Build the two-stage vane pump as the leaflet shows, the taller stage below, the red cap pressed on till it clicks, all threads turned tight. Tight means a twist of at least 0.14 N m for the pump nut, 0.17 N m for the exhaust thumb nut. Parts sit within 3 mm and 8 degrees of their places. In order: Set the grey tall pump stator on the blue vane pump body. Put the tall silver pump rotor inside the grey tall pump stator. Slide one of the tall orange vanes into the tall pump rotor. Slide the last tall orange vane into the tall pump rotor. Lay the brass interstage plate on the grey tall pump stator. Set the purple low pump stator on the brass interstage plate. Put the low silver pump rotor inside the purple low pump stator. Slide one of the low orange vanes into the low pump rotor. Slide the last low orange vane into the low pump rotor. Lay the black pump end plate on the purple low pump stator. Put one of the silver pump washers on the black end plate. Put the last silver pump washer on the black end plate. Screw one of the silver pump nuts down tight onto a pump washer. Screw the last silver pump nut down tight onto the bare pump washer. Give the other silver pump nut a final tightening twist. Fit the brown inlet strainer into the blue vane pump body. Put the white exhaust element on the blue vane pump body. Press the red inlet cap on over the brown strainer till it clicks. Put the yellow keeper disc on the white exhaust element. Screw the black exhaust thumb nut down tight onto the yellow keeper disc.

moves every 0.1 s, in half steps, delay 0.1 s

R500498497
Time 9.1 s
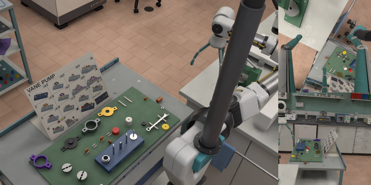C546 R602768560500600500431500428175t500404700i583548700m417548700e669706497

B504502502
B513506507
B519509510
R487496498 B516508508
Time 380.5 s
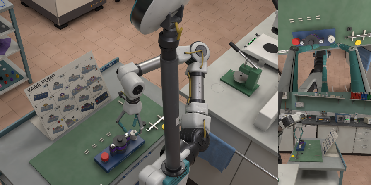C546 R508804486501600499599499517046t500471699i526515700m475514700e576732539

R603544578503542500500e648590513
R602552576503542500500e644604506
R601556575502542499500e642616497
R599560573500542500500e638626482
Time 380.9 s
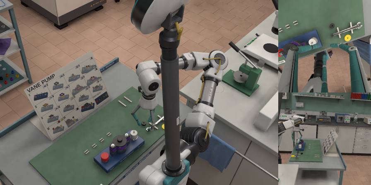C546 R525811500500600500600500492046t500471699i526515700m475514700e600745541

R598562572500542500500
R595562568502538499500
R589562564502532499500
R574558555502522499500
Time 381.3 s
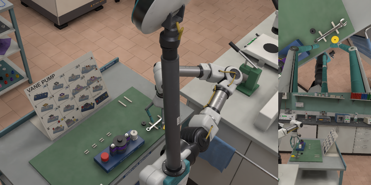C546 R541822512500600499595500470046t500471699i526515700m475514700e621766538

R556552541
R536540524
R519522510
hold
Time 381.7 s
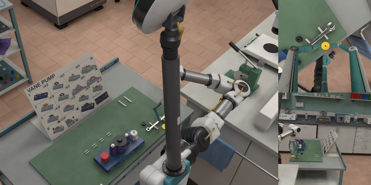C546 R550830519500600499593500463046t500471699i526515700m475514700e634782531

hold
hold
hold
R499516498
R499534498
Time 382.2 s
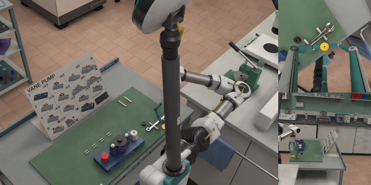C546 R551831519500600500593500463046t500471699i526515700m475514700e635783530

R499544498
R499542498
R500528497
hold
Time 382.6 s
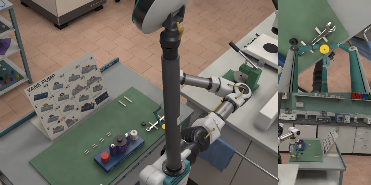C546 R551838519500600499593499463046t500471699i526515700m475514700e636785529

hold
Rt500502500i497499500m503499500
Rt500504500i496498500m504498500
Rt500504500
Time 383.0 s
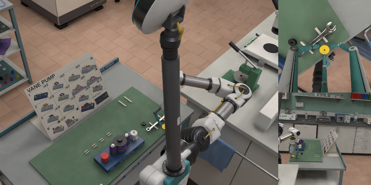C546 R551838519500600500593500463045t500472699i526514699m475514699e636785529

Rt500504500m505498500
Rt500504500i495498500
Rm505498500
Rt500501500i496499499m504499499
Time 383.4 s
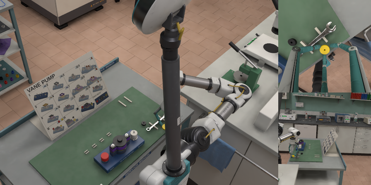C546 R551838519500600500593499463041t500478699i526514700m475513700e636785529

Rt500505499i490496498m510495498
Rt500507498i488494497m513494497
Rt500507498i490494498m511494497
R500498497t500507498m511494497
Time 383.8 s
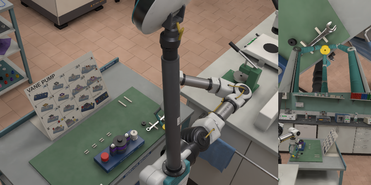C546 R551838519500600499593500463032t500481698i520511698m478512699e636785529

R499484498
R499468498t500506499
R500454497i492496498m510493498
R500452497
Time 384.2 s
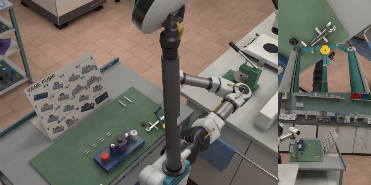C546 R551836519500600499593500463032t500481699i520511699m479512699e636785529

R500464497
R500478497
hold
R499494496
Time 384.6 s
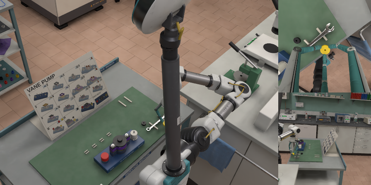C546 R551831519500600500593500463032t500481699i520511699m479512699e635783530

hold
hold
R485480489502498499500
R469464479502494499500
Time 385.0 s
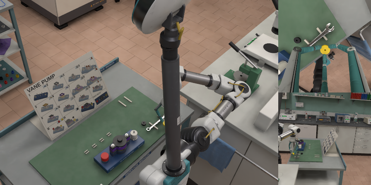C546 R550831519500600500593500463032t500481699i520511699m479512699e635783530

R442446466501488502500i491497498m510493497
R419440451500482500500e420398545
R400436438500478500500
R389436432500476500500
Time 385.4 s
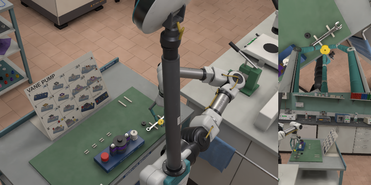C546 R541823514500600500595500470032t500481699i519511699m479511699e626772536

R385436427500476500500
R385440427498474501500e370388514
R388454430498474501500e373404506
R394474435498476501500e384422499
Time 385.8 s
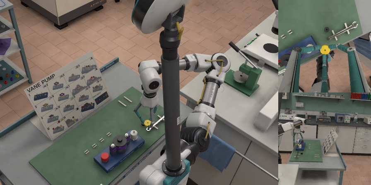C546 R522813503501600500599499483032t500481699i519511699m479511699e603750542

R418500447e405454500
R442520463500490503500
R468522478500496503500
Ri493496498m511494496
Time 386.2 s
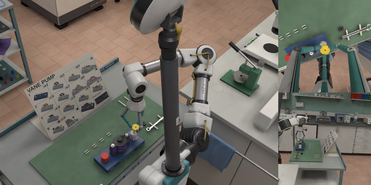C546 R509813496501600500600499492032t500481699i519511699m479511699e585739542

hold
hold
R500500497
hold
hold
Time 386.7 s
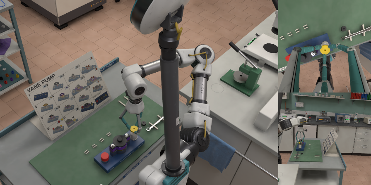C546 R508814495500600500600500493031t500481699i520511699m479512699e583739542

R500500497502500499500
R500502497
hold
R500504497
R500506497
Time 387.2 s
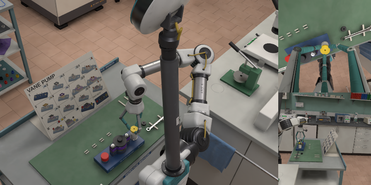C546 R508815495500600501600500493031t500481699i520511699m479512699e582739542

R499512496
R499520496
R500524497
R500524497
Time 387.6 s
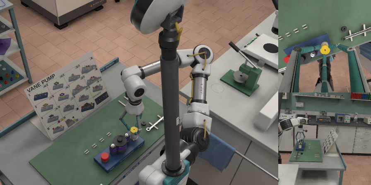C546 R508817495501600501600500493031t500481699i520511699m479512699e582739542

R500516497
R500510497
hold
hold
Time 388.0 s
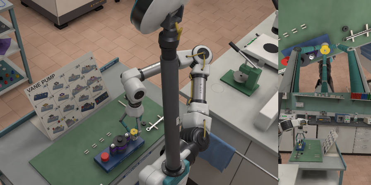C546 R508820495500600501600500493031t500481699i520511699m479512699e581741543

hold
Rt500503499i496498499m505497499
Rt500499500i500500501m500500501
Ri501500500m499500500
Rt500499500i501501500m499501500
Rt500498500i502501499m498501499
Rt500497500i502502500
Rt500493500i504503500m496502500
Rt500494500m498502500
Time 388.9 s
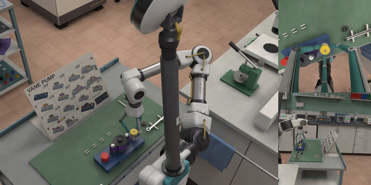C546 R508821495500600501600500493038t500477699i522512699m476513699e581741543

Rt500496500
Rt500498500
R500486497m500500501
R500464497
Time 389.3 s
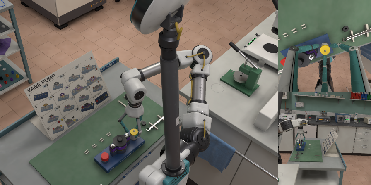C546 R508821495500600501600500493047t500470699i525515699m474515699e581741543

R501450502501486502500t500504500i497498500m504498500e520490493
R506446510501458502500m504497500
R513454521500430500500t500504501i497498501
R516466528500408500500t500507498i490494498m511494497
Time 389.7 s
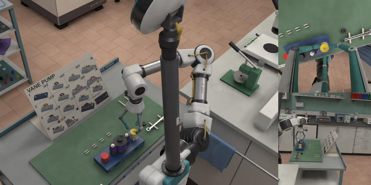C546 R509813496500600501600500505040t500474699i523513699m478513700e583739542

R517478533502396499500t500501500i499500500m501500500e537538513
R519488534502388499500e536540511
R519494534502384499500e535540510
R519498534500384500500e535546510
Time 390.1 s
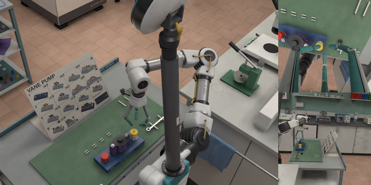C546 R511810502499600501581500559035t500476699i521512699m480512699e588744544

R519506534500386500500e533546508
R519518534500386500500e533550508
R519528534502384499500e535546507
R517534533502384499500
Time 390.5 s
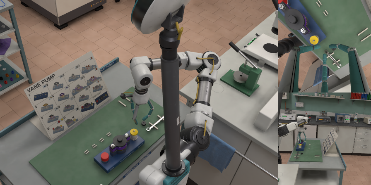C546 R514812508499600500530500595037t500476699i521513699m479512699e593751545

R517538533502384499500
R517538533502384499500
R519540534502384499500e534544500
R519540534502384499500e537538497
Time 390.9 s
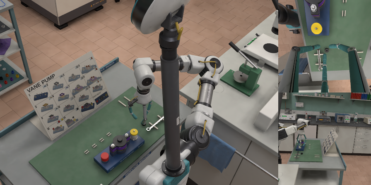C546 R517818514500600500466500594037t500476699i521513699m479512699e598758546

R517538533500388500500
R516538531500394500500
R515540530500414500500
R514540525502442499500
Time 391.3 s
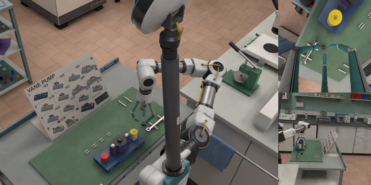C546 R520825519500600500418500558037t500476699i521513699m479512699e603764546

R511534517502468499500
R508520509
hold
hold
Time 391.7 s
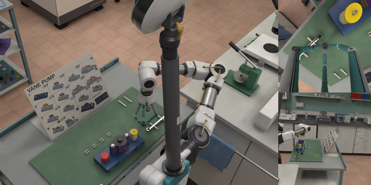C546 R522830523500600500409500541037t500476699i521513699m479512699e606768546

hold
hold
R498514494
R496528493
R496536493
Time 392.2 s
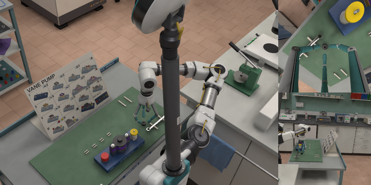C546 R522832523500600500409500540037t500476699i521513699m479512699e607768546

R499534496
R500524497
hold
hold
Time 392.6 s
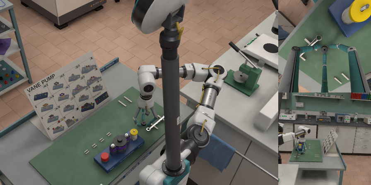C546 R522837522500600500409500541037t500476699i521513699m479512699e606770546

Rt500502500i498499500m502498500
Rt500505500i497498500m504497500
Ri496498500
Rt500505500i497498500m504498500
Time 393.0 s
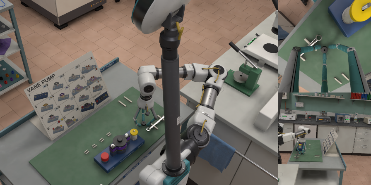C546 R522837522500600500409500541030t500479699i519511699m482510699e607770546

Rt500504500i497498500m504498500
Rt500504500i497498500m504498500
Rt500505500i497498500m501500500
Rt500499500i496498500
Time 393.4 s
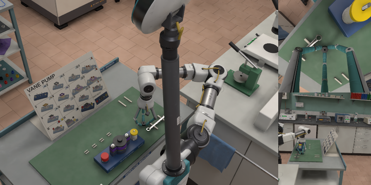C546 R522837522500600500409500541022t500483700i516509699m485509700e607770546

Rt500503499i496497499m506496498
Rt500508497i491494496m513492495
R500496497t500511497i490494496m514492495
R499482496t500510497i489494496m512493496
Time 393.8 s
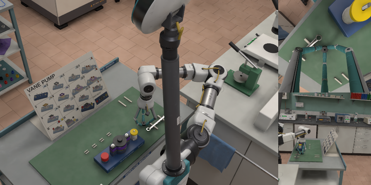C546 R522837522500600500409500541020t500484699i515508699m487508699e607770546

R499468496e506488498
R499458496m511492496
R500456497
R500466497
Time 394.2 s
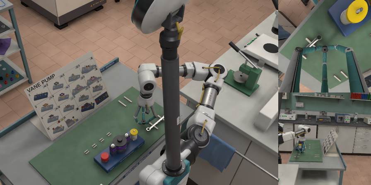C546 R522833522500600500409500540019t500485699i515509699m487508699e606769546

hold
hold
hold
hold
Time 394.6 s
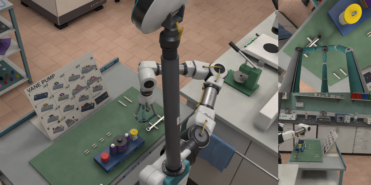C546 R522830522500600500409500541019t500485699i514509699m486508699e606767546

R495480485500492500500
R488462474500484500500
R478442453500470500500
R471428435500458500500
R465420419500446500500e434446506
